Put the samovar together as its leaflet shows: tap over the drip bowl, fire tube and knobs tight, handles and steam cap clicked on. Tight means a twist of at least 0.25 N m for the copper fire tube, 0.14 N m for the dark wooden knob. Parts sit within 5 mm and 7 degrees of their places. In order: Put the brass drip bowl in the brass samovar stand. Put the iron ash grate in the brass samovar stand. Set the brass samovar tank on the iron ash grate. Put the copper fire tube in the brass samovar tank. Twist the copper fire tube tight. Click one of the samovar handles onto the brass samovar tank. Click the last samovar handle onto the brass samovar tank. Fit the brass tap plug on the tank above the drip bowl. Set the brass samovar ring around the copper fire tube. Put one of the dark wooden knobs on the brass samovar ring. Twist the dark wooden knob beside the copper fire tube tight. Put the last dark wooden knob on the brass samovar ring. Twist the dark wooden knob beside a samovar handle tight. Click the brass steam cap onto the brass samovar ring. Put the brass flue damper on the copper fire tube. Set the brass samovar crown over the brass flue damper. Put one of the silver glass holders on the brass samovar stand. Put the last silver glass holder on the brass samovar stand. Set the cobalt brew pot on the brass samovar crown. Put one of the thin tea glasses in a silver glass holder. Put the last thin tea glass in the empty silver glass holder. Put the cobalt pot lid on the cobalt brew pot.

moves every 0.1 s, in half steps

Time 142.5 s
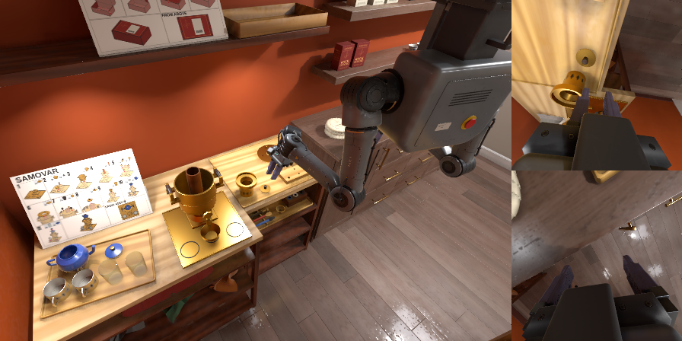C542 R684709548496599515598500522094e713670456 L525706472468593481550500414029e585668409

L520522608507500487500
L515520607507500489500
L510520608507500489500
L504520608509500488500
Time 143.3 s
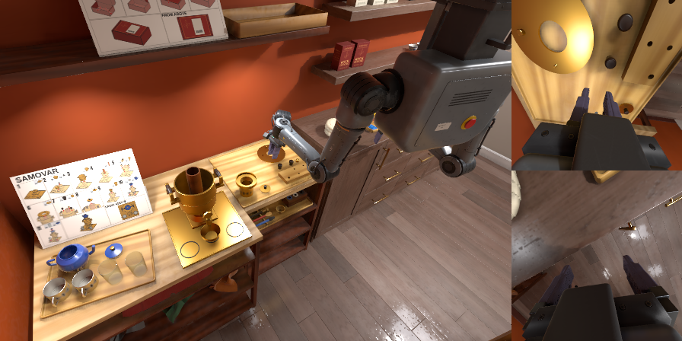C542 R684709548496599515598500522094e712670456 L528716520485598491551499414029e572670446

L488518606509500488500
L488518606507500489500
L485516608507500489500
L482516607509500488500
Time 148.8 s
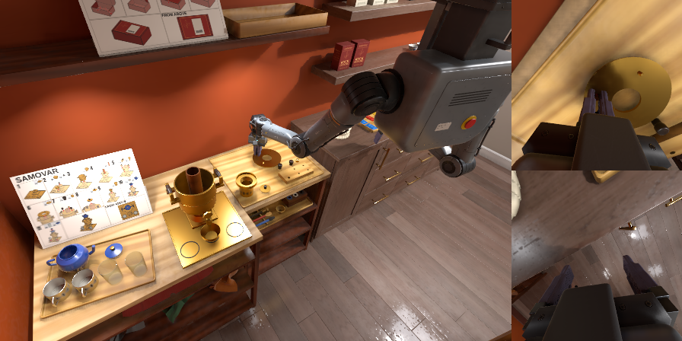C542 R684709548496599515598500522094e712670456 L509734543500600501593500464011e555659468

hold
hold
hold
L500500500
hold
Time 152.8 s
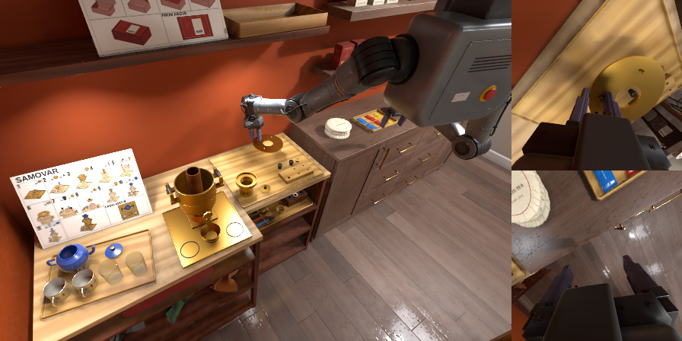C542 R684683548496599515598500522094e713645456 L508708543519598492590480462030e547623479

R500464500e500462500 L500462500e498458501
R500464500e500462500 L500460502e498462500
R500464500e500462500 L500462500e498462500
R500464500e498462500 L500462500e498460500
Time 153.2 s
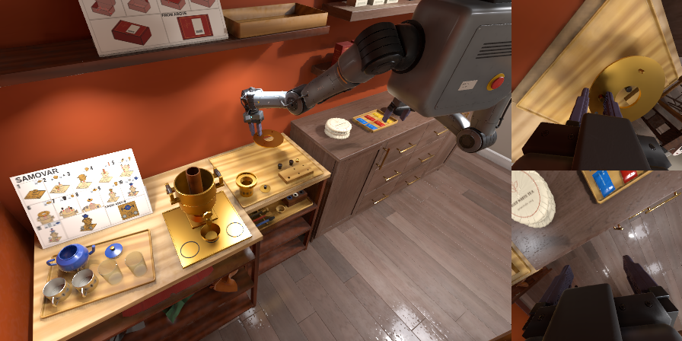C542 R684674548496599515598500522094e713637456 L508700543519598492590479462030e547614480

R500468500e499462498 L500466500e496458501
R500476500e495462497 L500472500e493454504
R500488500e495476497 L500484500e495470505
Le498490501
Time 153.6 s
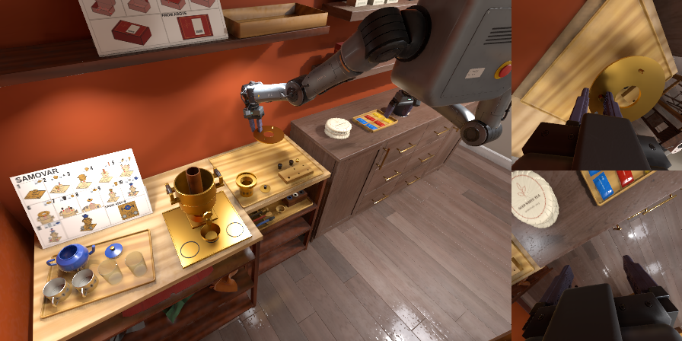C542 R684669548496599515598500522094e712630456 L508694543519598492590479462030e546606480

hold
L498498500
R498498501
hold
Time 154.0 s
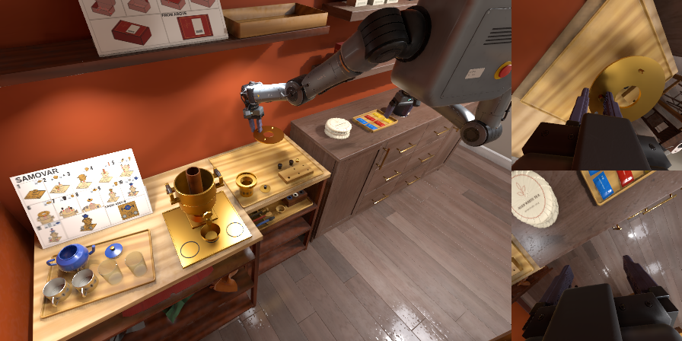C542 R684669548496599515598500522094e713630456 L508695543519598492590479462030e545606480

L497482495500502498500
L492460490500506498500
L479446470500510498500
L461440449499512498500
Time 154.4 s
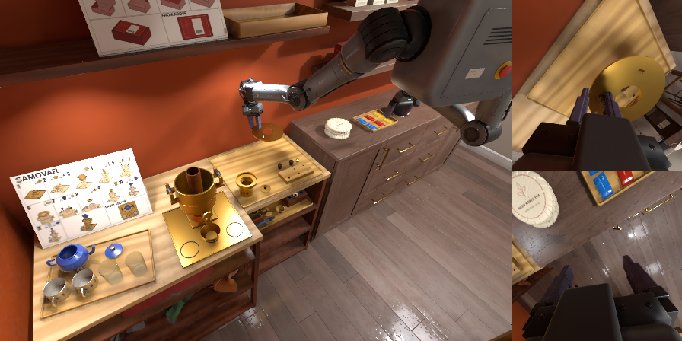C542 R684669548496599515598500522094e713630456 L505687540519598492588479458030e548611476

L448446429498514500500
L441454421500516500500
L438466417499516498500
L436472416499516498500
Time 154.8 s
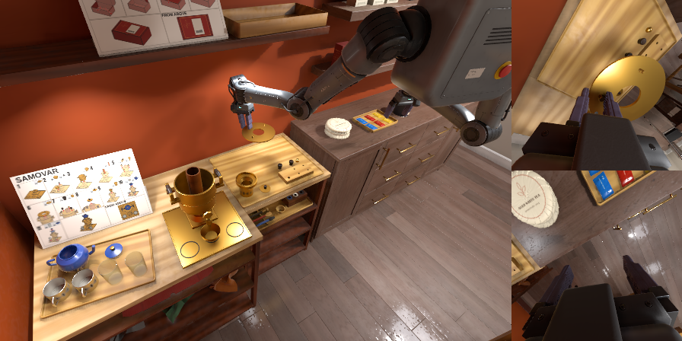C542 R684669548496599515598500522094e712630456 L493678523518598489583479448030e547615469

L436472418498516500500
L436472416498516500500
L436472416498516500500
L435472416500516500500
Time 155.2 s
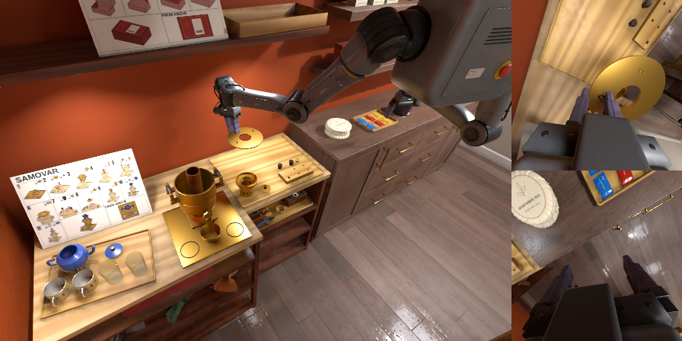C542 R684669548496599515598500522094e712630456 L479672505516598487576479438030e542615463

L437474414499516498500
L438474417499516498500
L436472416498516500500
L436472416500514500500
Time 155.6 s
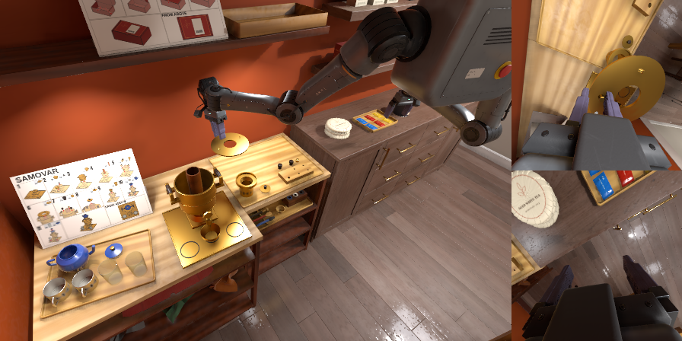C542 R684669548496599515598500522094e712630456 L465666486515598485567479429030e534612457

L436474416500514500500
L436474416498516500500
L435476416498516500500
L435478416498516500500
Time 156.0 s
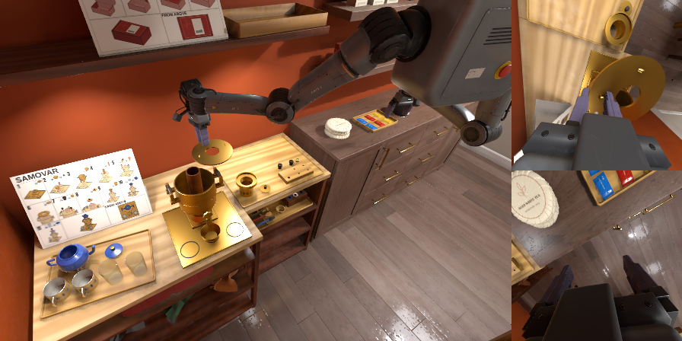C542 R684669548496599515598500522094e712630456 L450661467513598484558479421030e523606448

L440488419498516500500
L444500426498514500500
L460514447500510500500
L477522469500506500500
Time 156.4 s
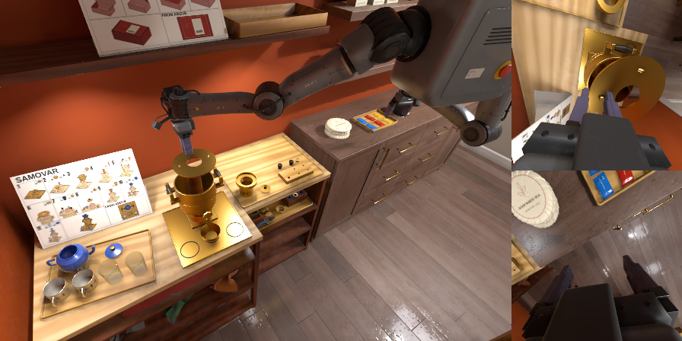C542 R683669548496599515598500522094e712630456 L438661452511598483549480415030e513595438

L493520488498504500500
L499508498
hold
hold
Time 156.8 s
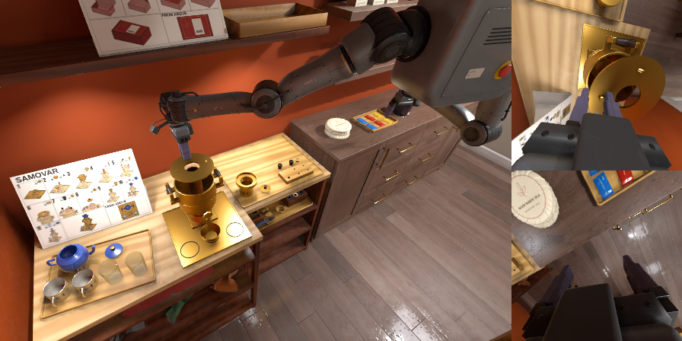C542 R684669548496599515598500522094e713630456 L437664450511598482548479414030e512594436

L500498500
L498502500498500501500
L498506500497500503500
L500508500
L500508502498500501500
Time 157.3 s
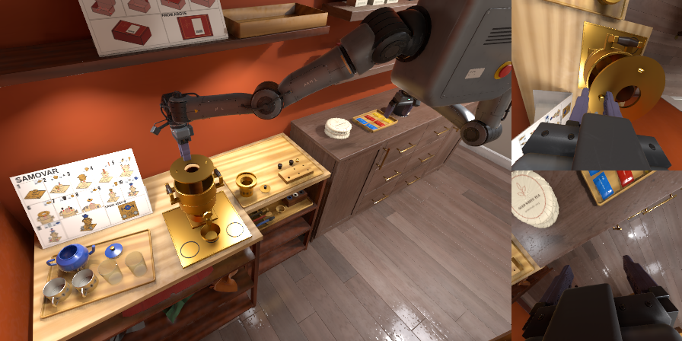C542 R684669548496599515598500522094e713630456 L437666450509598482548480415030e513595436

L498506501
L500508500
L500508498
L500508498
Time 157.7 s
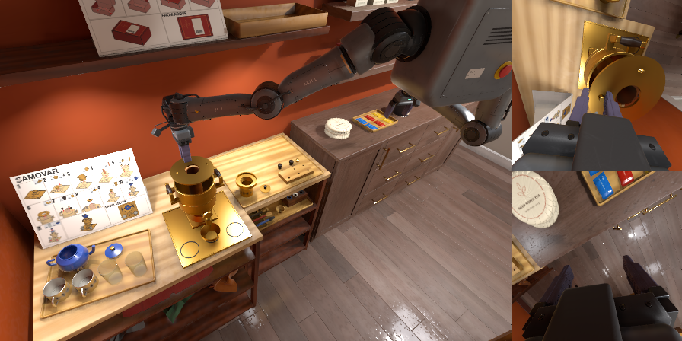C542 R684669548496599515598500522094e713630456 L437668450508598481548480415030e513595436

L500508500
L500508500
L498508500
L498508500
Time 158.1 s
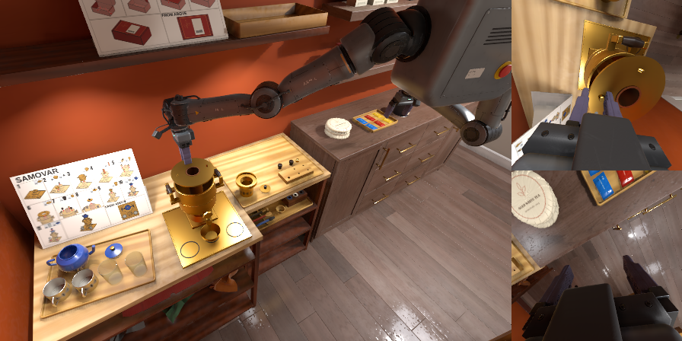C542 R684669548496599515598500522094e713630456 L437671450508598481548480415030e512594436

L500506500
L500506500
L500508500
L498508500
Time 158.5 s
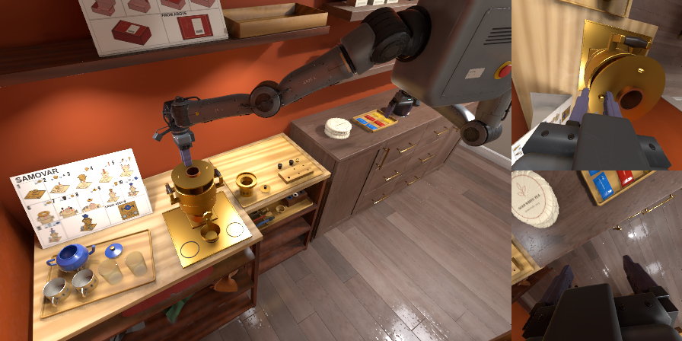C542 R684669548496599515598500522094e713630456 L437673450508598481548480415030e512594436

L498508500
L500508500
L500508500
L500508500
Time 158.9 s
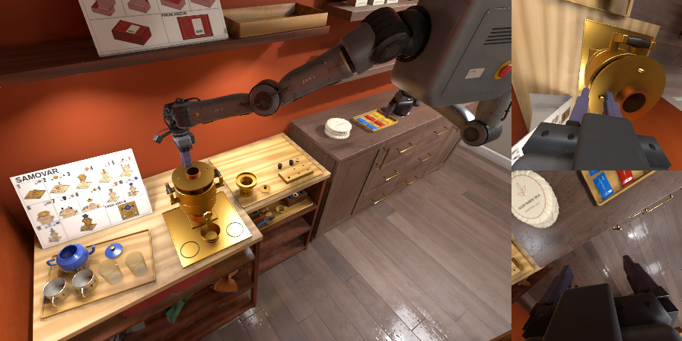C542 R684669548496599515598500522094e713630456 L437675450508598481548480415030e512593437

L500508500
L500508500
L500508500
L500508500
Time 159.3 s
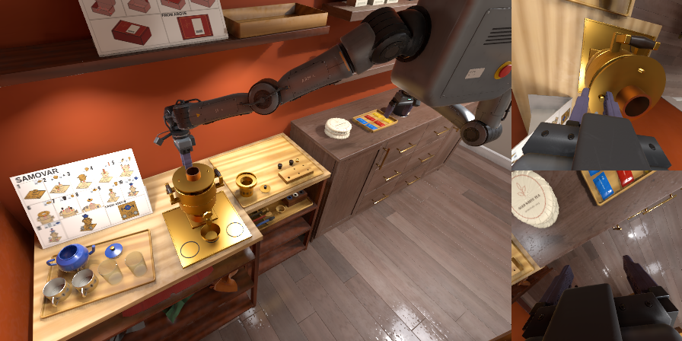C542 R684669548496599515598500522094e713630456 L437678450508598481548480415030e511592438

L500508500
L500508500
L500508500
L498506500
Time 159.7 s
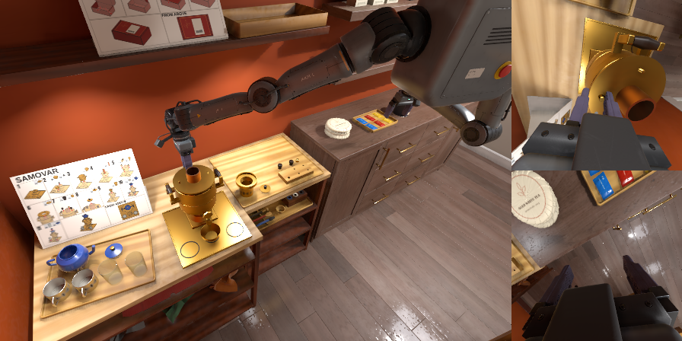C542 R684669548496599515598500522094e713630456 L437680450508598481548480415030e511591439

L498506500
L500508500
hold
L500500500
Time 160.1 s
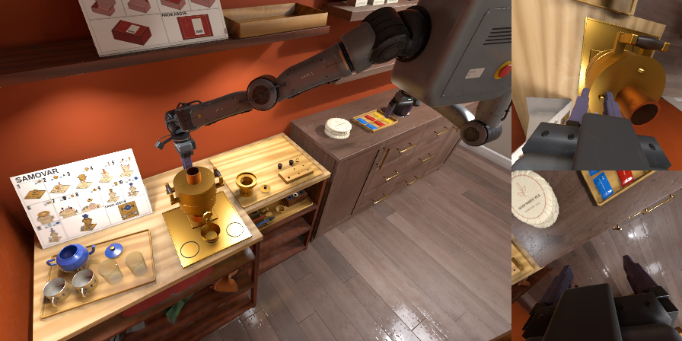C542 R684669548496599515598500522094e713630456 L437682450508598481548480415030e510590440

hold
hold
L500498500
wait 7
L500500500500500500521
hold
hold
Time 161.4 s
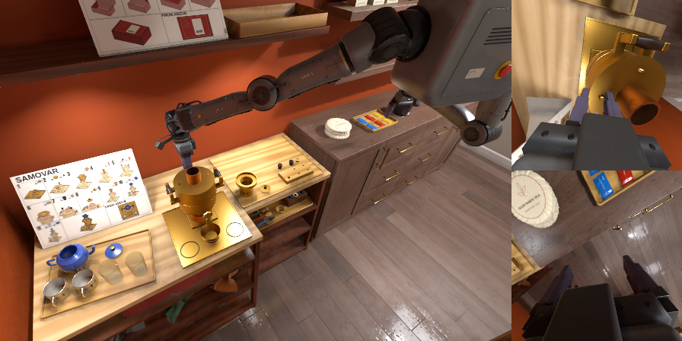C542 R684669548496599515598500522094e713630456 L437682450508598482548480415038e510591440

hold
L500500500
hold
L500498500
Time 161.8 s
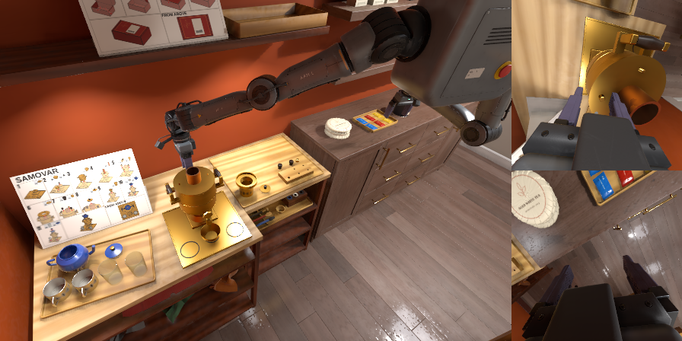C542 R684669548496599515598500522094e713630456 L437682450508598481548480415051e510590440

L500486500
L502472500
L507468506
L515472516502496500500
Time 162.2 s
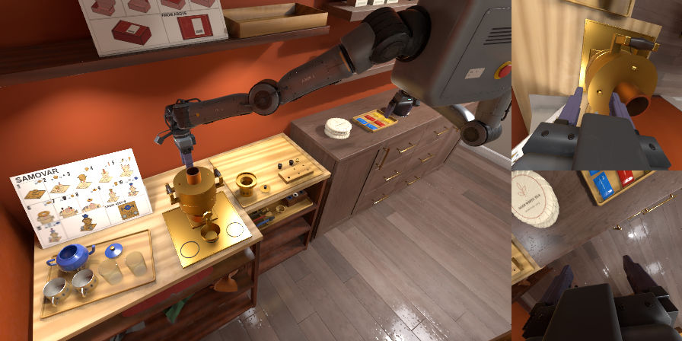C542 R683669548496599515598500522094e713630456 L438676451508598481549480415051e512593437

L534486537504490501500
L554504557504486501500
L569520569502484500500
L572528574504482501500
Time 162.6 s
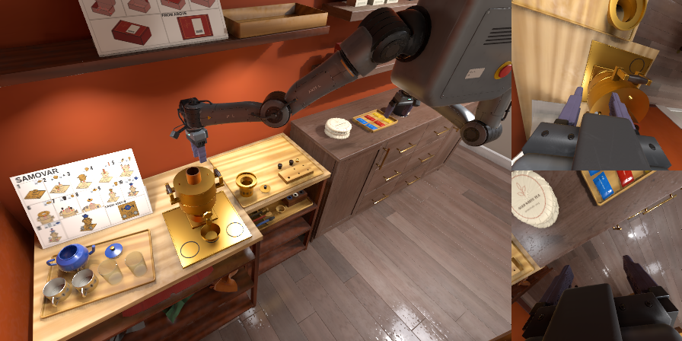C542 R684669548496599515598500522094e713630456 L450677464508598485558483420051e521604440

L572532576504482501500
L570534575504482501500
L572532574504482501500
L573532570504482501500
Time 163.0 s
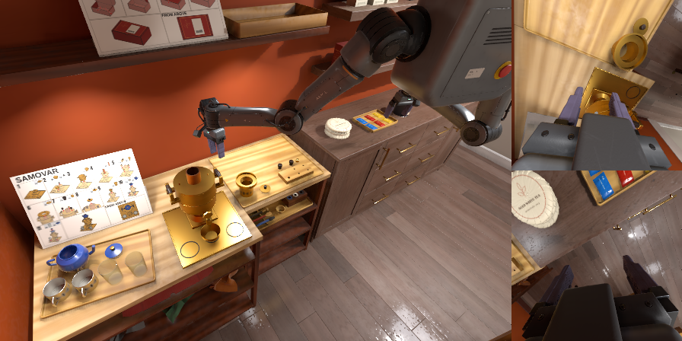C542 R684669548496599515598500522094e713630456 L466684480509599489569486429051e534615446

L576534566503482503500
L579534565503482503500
L582534560505482503500
L583534556505482503500
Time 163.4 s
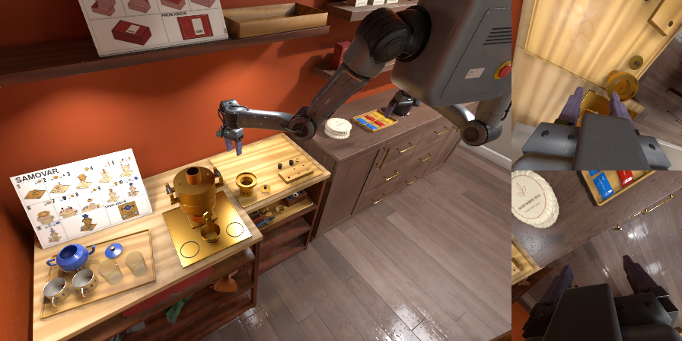C542 R684669548496599515598500522094e713630456 L484692494507599493578490439051e547622449

L586534552503482503500
L587534549503484503500
L590534543503484503500
L591532539503482503500
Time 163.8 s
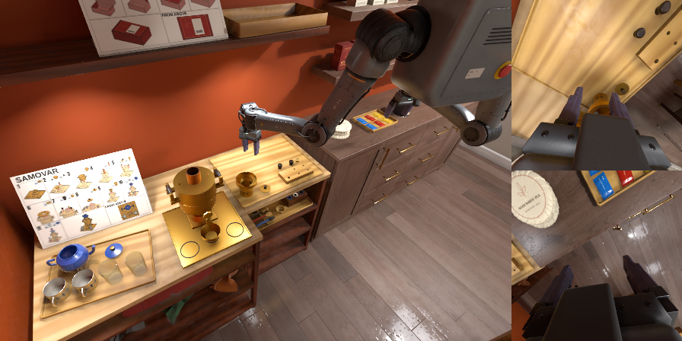C542 R684669548496599515598500522094e713630456 L503699504506600496586493450051e560628447

L594532538503482503500
L594534536501482504500
L593536533501482504500
L591538533503482503500
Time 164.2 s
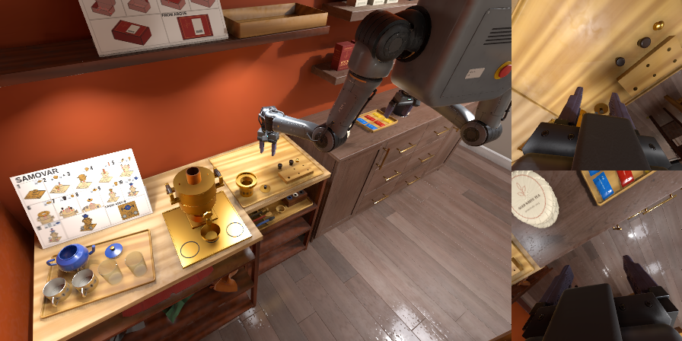C542 R684669548496599515598500522094e713630456 L524707512503600498593497462051e569630442

L587546530503482503500
L580554528503484505500e518504492
L555552520501486504500e510502500
L531544510501490502500e500500506
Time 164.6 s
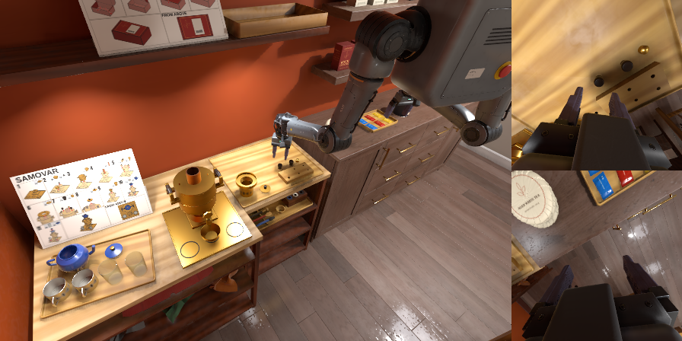C542 R684669548497599515598500522094e713630456 L539718517500600499596500474051e573631440

L509526504
L502510500
hold
L500500500
L500500500500498500496
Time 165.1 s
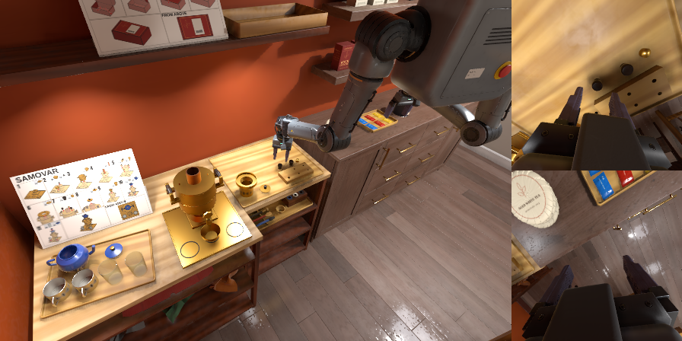C542 R684669548496599515598500522094e713630456 L540720518500600500597500474051e573631441

L502512500
L502528500
L500538500
L500540500
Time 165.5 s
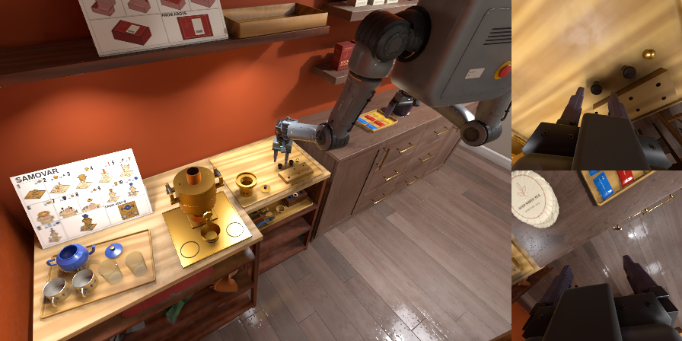C542 R684669548496599515598500522094e713630456 L540726518500600500597500475047e571630443

L500534498
L500524500
L500512500
L500504500
